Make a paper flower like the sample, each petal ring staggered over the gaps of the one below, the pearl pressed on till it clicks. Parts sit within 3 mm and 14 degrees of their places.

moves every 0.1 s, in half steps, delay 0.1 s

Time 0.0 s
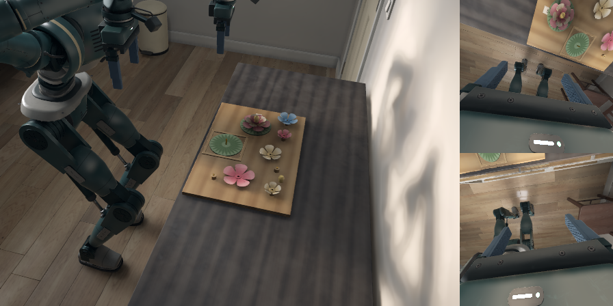C542 R444632463500600500486500401110e383593421 L500647537499600500487500401110e472604606

hold
B502498496
B509493487
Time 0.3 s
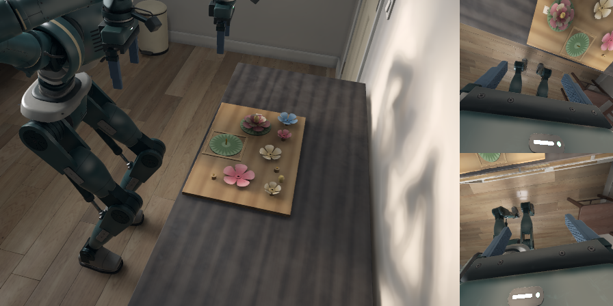C542 R444632463500600499486499401110e383593421 L500647537499600500487500401110e472604606

B518485475
B525478463
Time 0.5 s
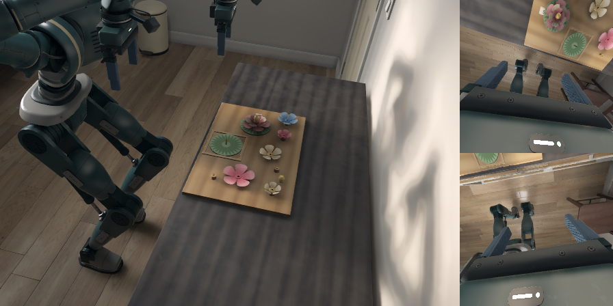C542 R444632460500600499483499401110e382592420 L501647532499600500485500401110e474604603

B531472454
B535468448
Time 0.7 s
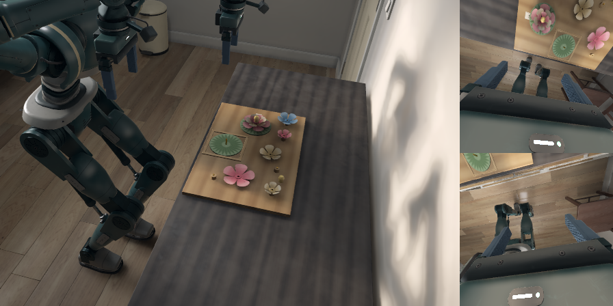C542 R444632452500600499479499402110e380592415 L505647522499600500480500402110e482604593

B537466445
B537466444
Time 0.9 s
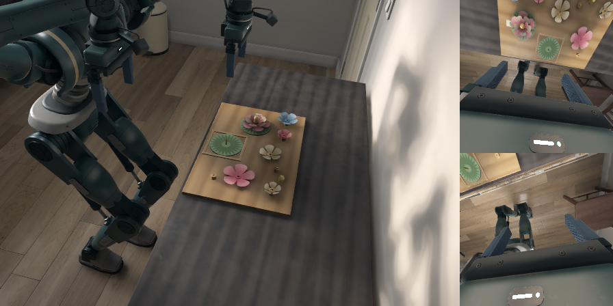C542 R443632436500600499469499405110e376593407 L510647500499600500470500404110e492604577

B535468447
B532471452
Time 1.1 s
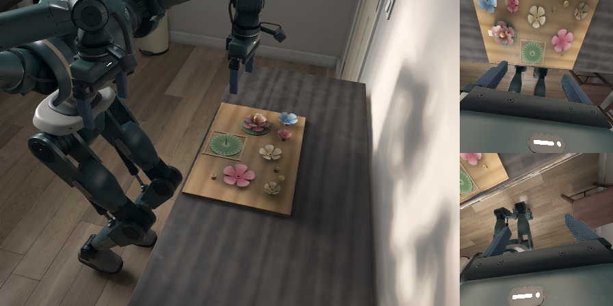C542 R440632422500600500461500408110e371593399 L513647480499600501462500407110e502604558

B526476460
B519483471
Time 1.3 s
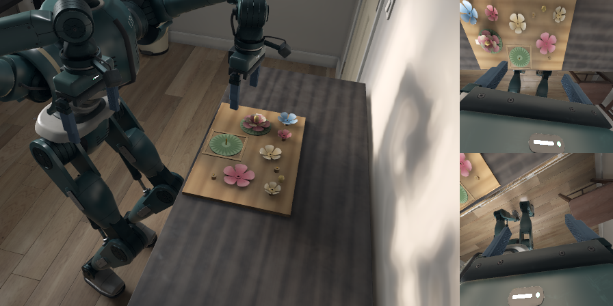C542 R438632411500600500455500411110e367593393 L514648464499600501456501410110e509604541

B511491483
hold
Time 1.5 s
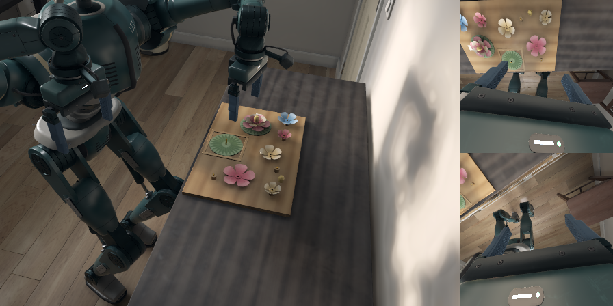C542 R436632406500600500452500412110e363593389 L514648456499600501453501412110e513604530

hold
hold
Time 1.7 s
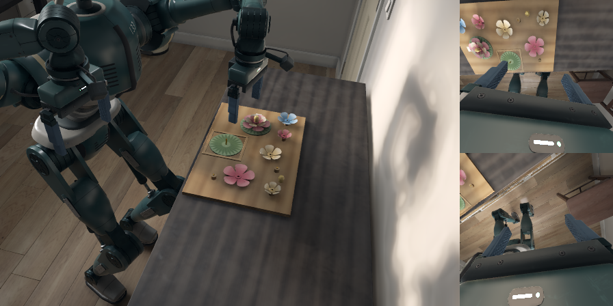C542 R435632405500600500451500413110e363593388 L514647454499600501452501412110e514604528

hold
hold
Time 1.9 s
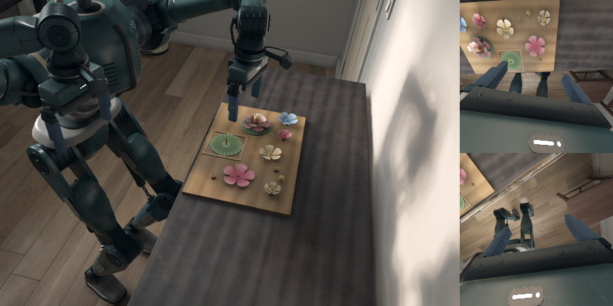C542 R435632406500600500451500413110e363593389 L514647455499600501452500412110e513604529

L500516502500498500487
L500536502500494500500
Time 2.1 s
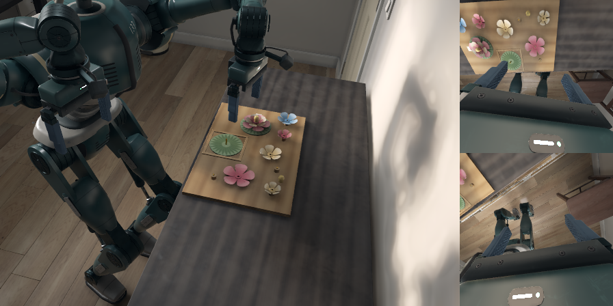C542 R435632406500600500451500413110e363593389 L514648454499600501452500412110e513604529

L501564504500490500500
L501588504500488500500
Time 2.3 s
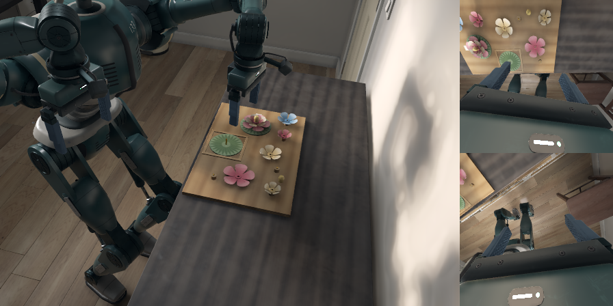C542 R435632406500600500451500413110e363593389 L514653454500600501455500411097e514606529

L501602506500486500500
L501606506498484500500
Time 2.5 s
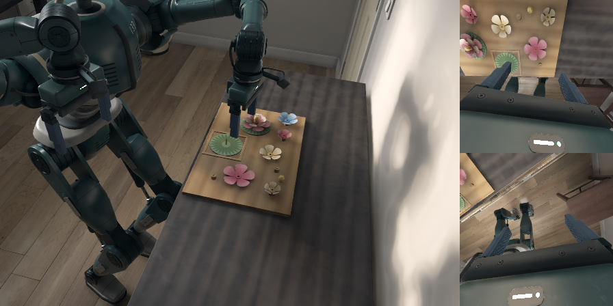C542 R435632406500600500451500413110e363593389 L514663455499600501459500409097e516610530

L501610506498484500500e513544508
L499606506500484500500
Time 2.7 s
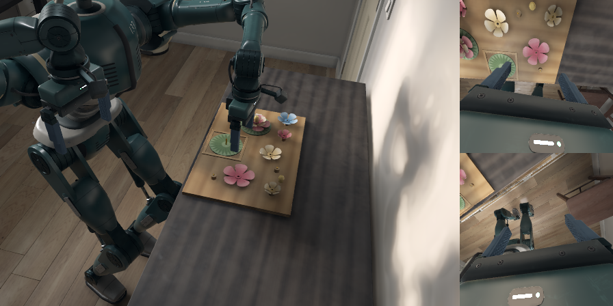C542 R435632406500600500451500413110e363593389 L514676456500600500465500406097e518615531

L499592506500486500500
L501576504500488500500
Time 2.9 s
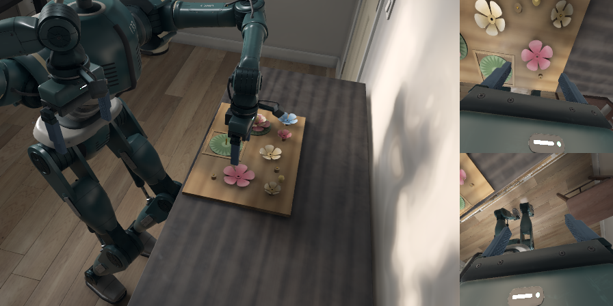C542 R435632406500600500451500413110e363592389 L514687457499600500471500404097e519620531

L501554504500492500500
L500532502500496500500
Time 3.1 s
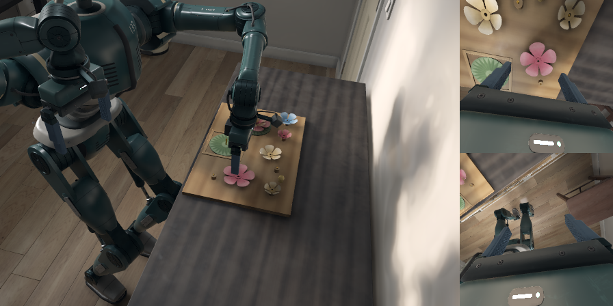C542 R435632406500600500451500413110e363592389 L514695457500600500475500403097e520624531

L500514500
L500504500
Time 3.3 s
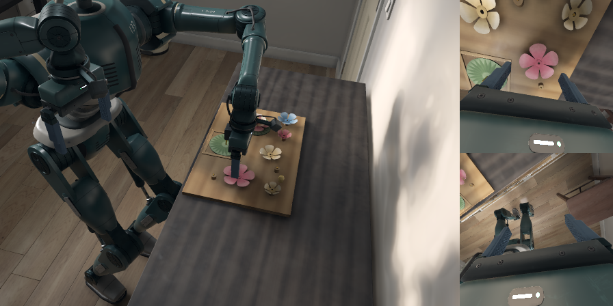C542 R435632406500600500451500413110e363592389 L514697457499600500476500403097e520626531

hold
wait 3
L500512498
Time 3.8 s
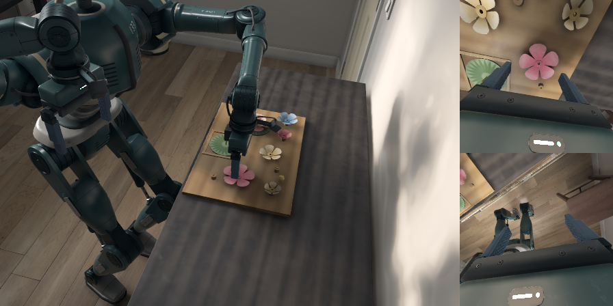C542 R435632406500600500451500413110e363592389 L514698457499600500476500403097e520627531

L502526496
L501538496
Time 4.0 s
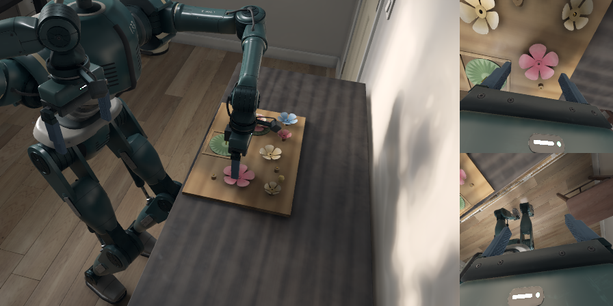C542 R435632406500600500451500413110e363592389 L514698457500600500476500403097e520627530

L501540496
L501534496498498498500
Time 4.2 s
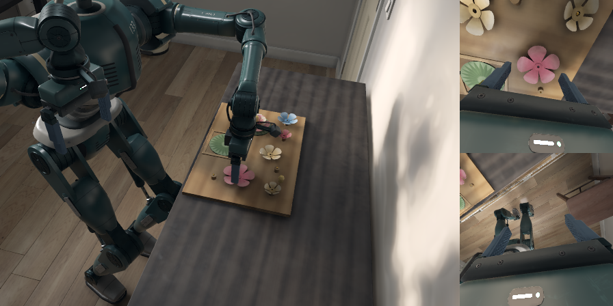C542 R435632406500600500451500413110e363592389 L514703457499600500476500403097e520629530

L500522498498498498490
L500508500500500500500
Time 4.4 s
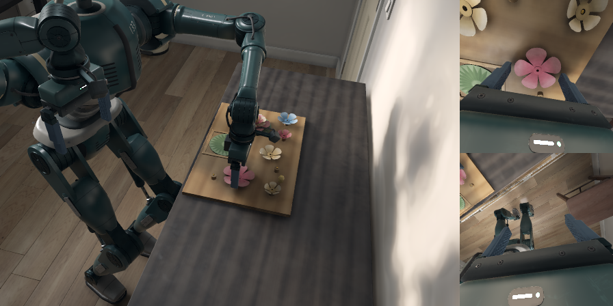C542 R435632406500600500451500413110e363592389 L515707456500600500477500403097e520632529

hold
L500498500
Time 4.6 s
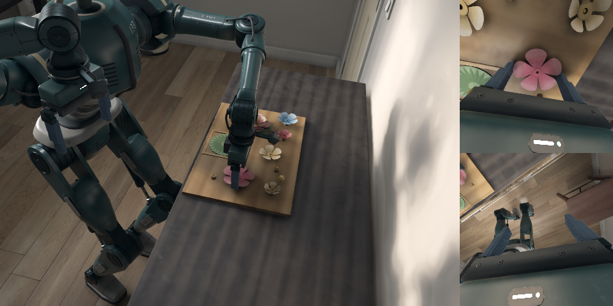C542 R435632406500600500451500413110e363592389 L515708456500600500477500403088e520632529

hold
hold
hold
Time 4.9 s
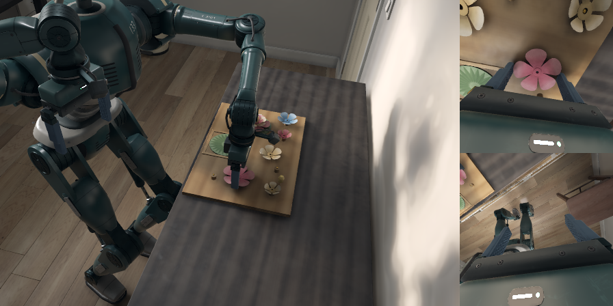C542 R435632406500600500451500413110e363592389 L514708456500600500477500403087e520632529

hold
L502492500
L500480500
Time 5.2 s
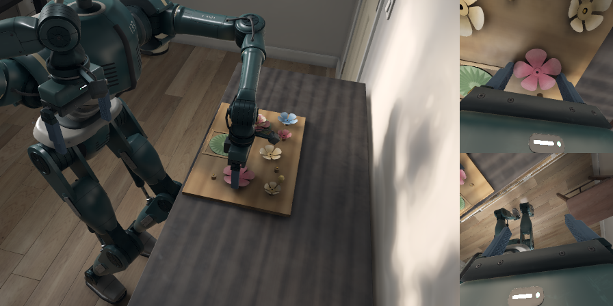C542 R435632406500600500451500413110e363592389 L515707456500600500477500403087e520632529

L500464502500504500500
L497454508500508500500
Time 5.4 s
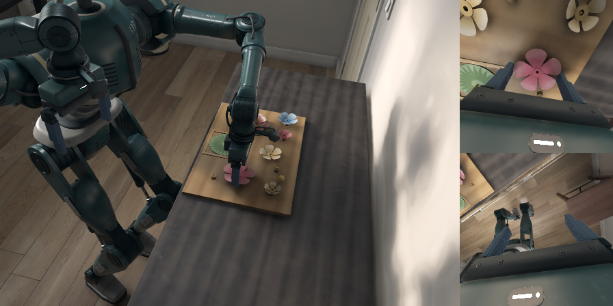C542 R435632406500600500451500413110e363592389 L515705456500600500476500403087e520631529

L489460535500512500500
L483474566500516500500e510472564
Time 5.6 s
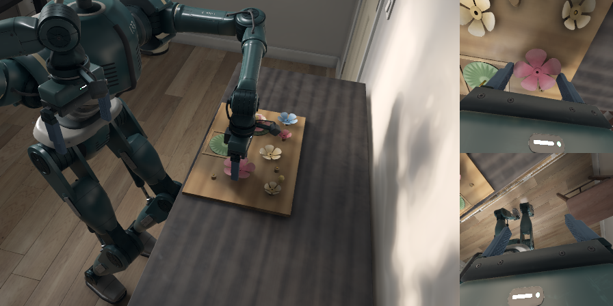C542 R435632405500600500451500413110e363592389 L514700457500600500474500404087e520628530

L479486586500518500500
L476496590500520500500
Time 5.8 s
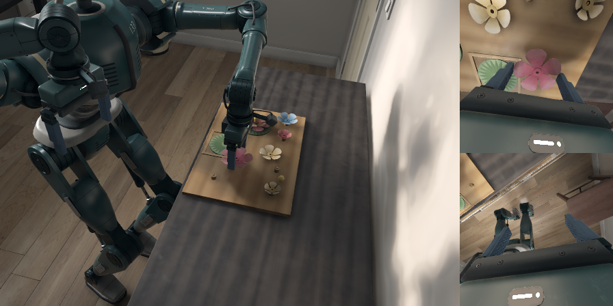C542 R435632405500600500451500413110e363593389 L513697464500600500468500405087e521625537

L476502590502518500500
L477504586502518502500
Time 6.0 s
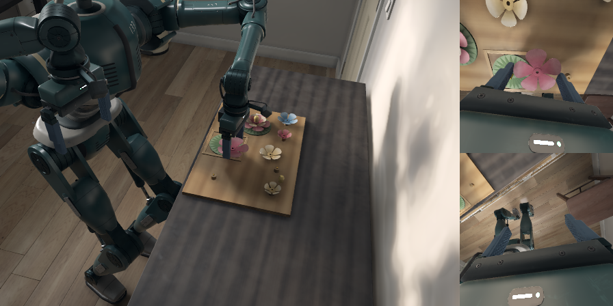C542 R435632406500600500451500413110e363593389 L509697476501600499459500409087e522624547

L480504574502516502500
L484504558502512500500
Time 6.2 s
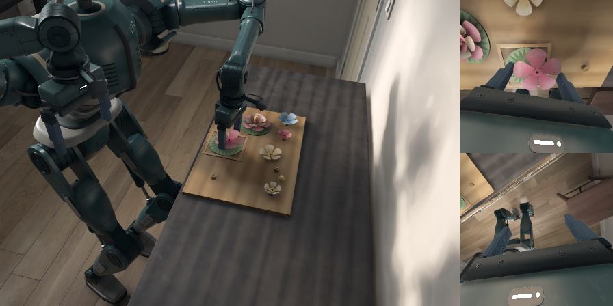C542 R435632406500600500451500413110e363593389 L507697486500600499453499412087e522624556

L491508535500508500500
L496512518500504500500
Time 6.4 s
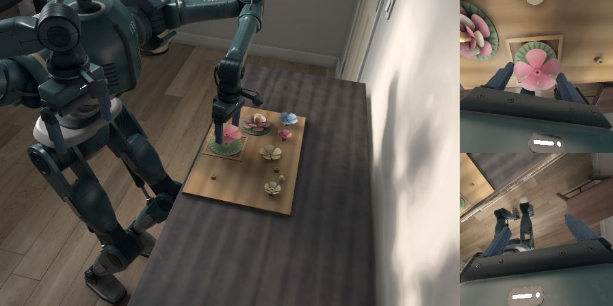C542 R435632406500600500451500413110e363593389 L506698491500600500450500414087e521624562

hold
hold
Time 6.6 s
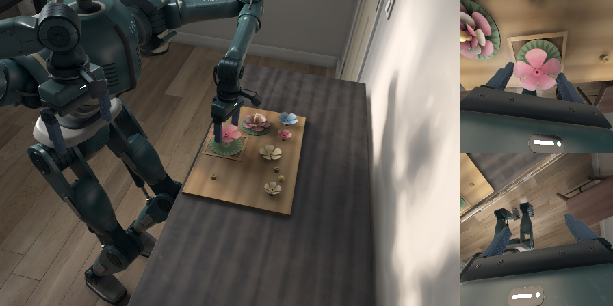C542 R435632406500600500451500413110e363593389 L505699493500600500449500414087e520625564

hold
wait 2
L500502498
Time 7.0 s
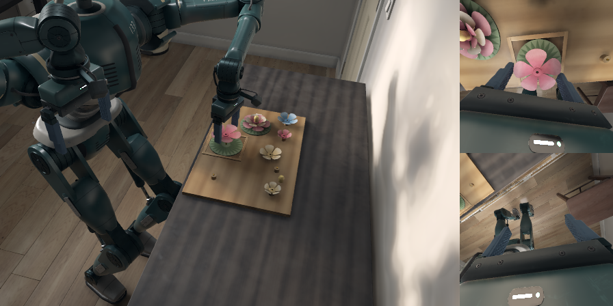C542 R435632406500600500451500413110e363593389 L505699492500600500449500414087e520625564

L501506494
L503508492
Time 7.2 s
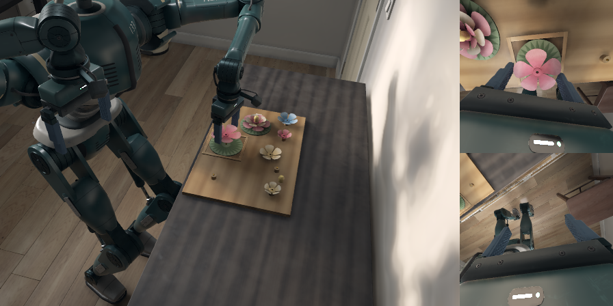C542 R435632406500600500451500413110e363593389 L505699492500600500449500414087e521625564

L503508494
L502508498
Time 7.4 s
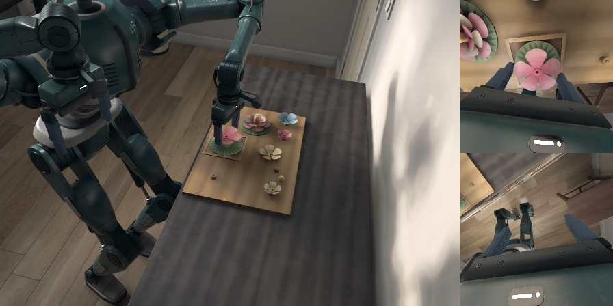C542 R435632406500600500451500413110e363593389 L506700491500600500449500414087e521626563

L500508500
L500510500
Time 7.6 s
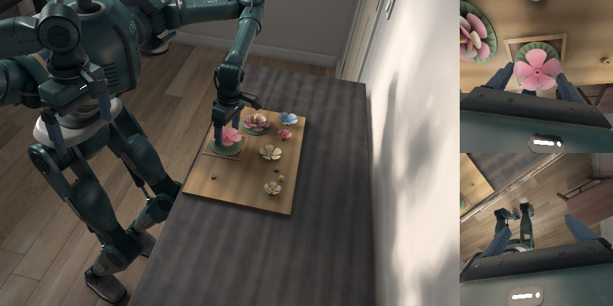C542 R435632406500600500451500413110e363593389 L506701491500600500449500414087e521626563

L500510500
L500510500
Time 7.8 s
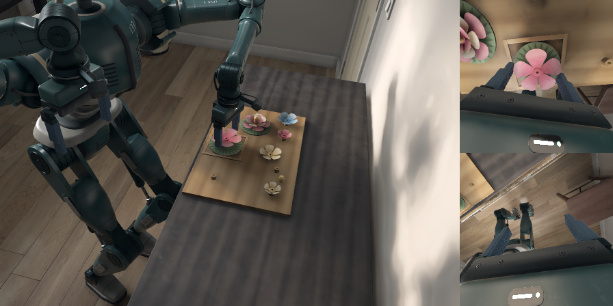C542 R435632406500600500451500413110e363593389 L506702491500600500449500414087e521627563

L500510500
L500510500
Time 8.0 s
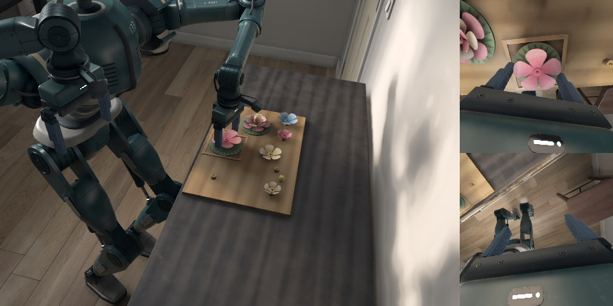C542 R435632406500600500451500413110e363593389 L506703491500600500449500414087e521627562

L500510500
L500510500
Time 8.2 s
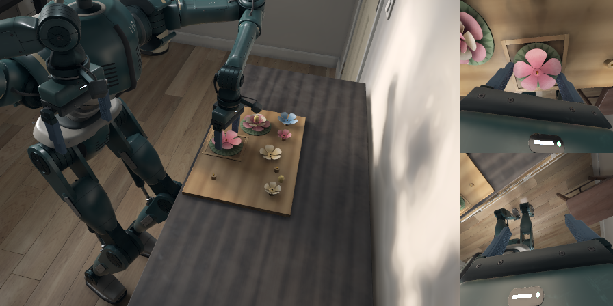C542 R435632406500600500451500413110e363593389 L506704491500600500449500414087e521628562

L500508500
L500508500
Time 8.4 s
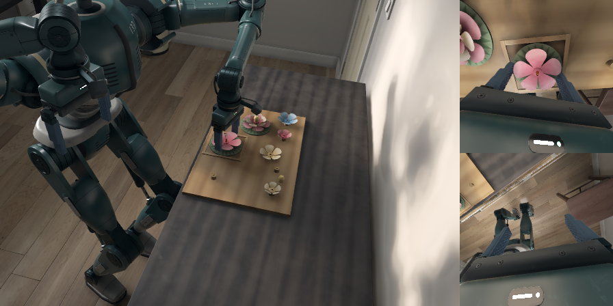C542 R435632406500600500451500413110e363593389 L506705491500600500449500414087e521628562

L500508500
hold
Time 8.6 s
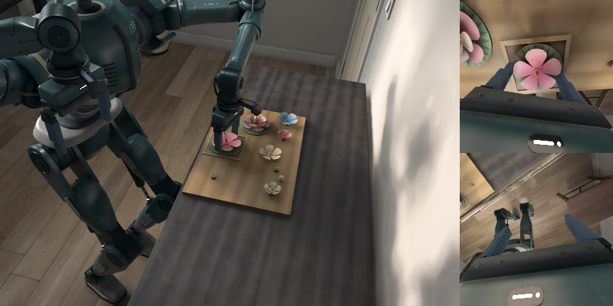C542 R435632406500600500451500413110e363593389 L506706491500600500449500414087e521629562

hold
hold
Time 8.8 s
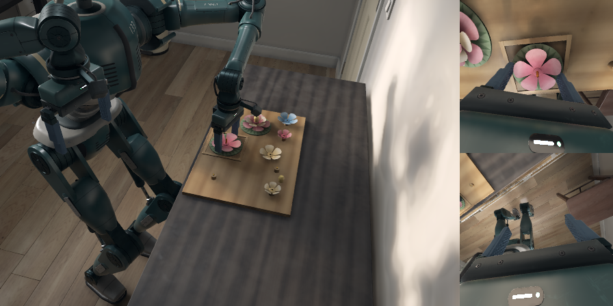C542 R435632406500600500451500413110e363593389 L506707491500600500449500414087e521629562

L500500500500500500510
hold
hold
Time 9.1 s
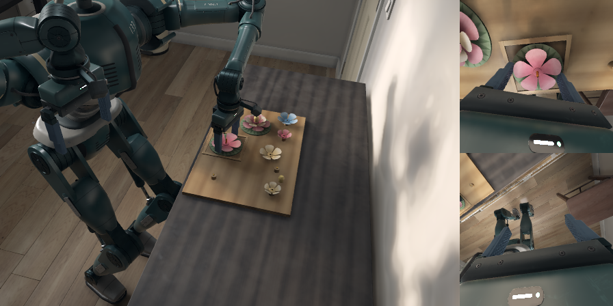C542 R435632406500600500451500413110e363593389 L506707491500600500449500414092e521629562

hold
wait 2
L500490500
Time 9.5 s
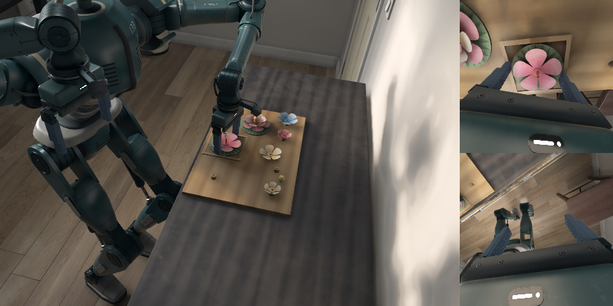C542 R435632406500600500451500413110e363593389 L506707491500600500449500414097e521629562

L500478498
L506458497e498476504
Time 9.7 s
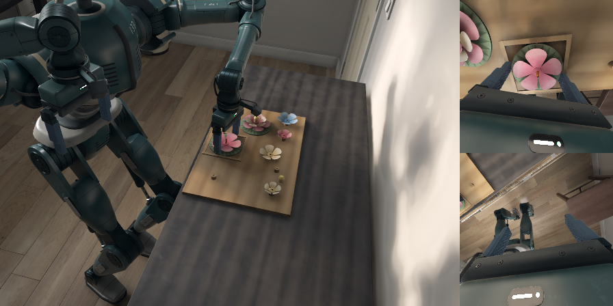C542 R435632406500600500451500413110e363593389 L506706491500600500449500414097e521629562

L519446496500502500476e496470503
L550458486e498480502
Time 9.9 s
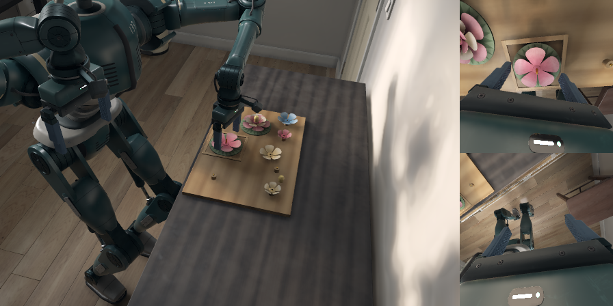C542 R435632406500600500451500413110e363592389 L506702491500600500449500414097e521627562

L584476476e501494490
L600492473e503498476
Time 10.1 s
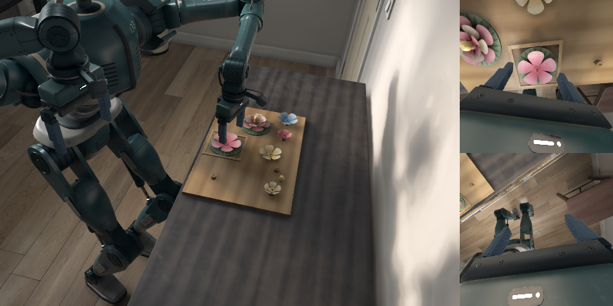C542 R435632406500600500451500413110e363593389 L511696490500600500448500415085e521624563

L600502475
L586504477
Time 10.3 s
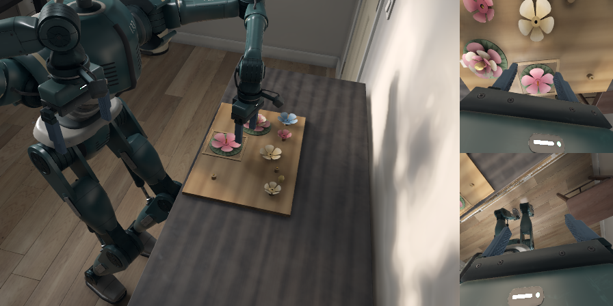C542 R435632406500600500451500413110e363592389 L522695486500600500448500414073e521624560

L571504481500502498500
L548508488
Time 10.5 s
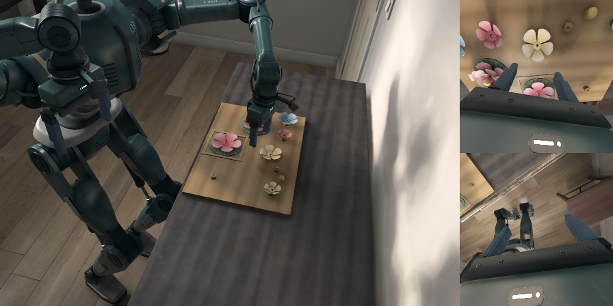C542 R435632405500600500451500413110e363593389 L530696484499600500448499414073e521625557

L525510493
L510506497
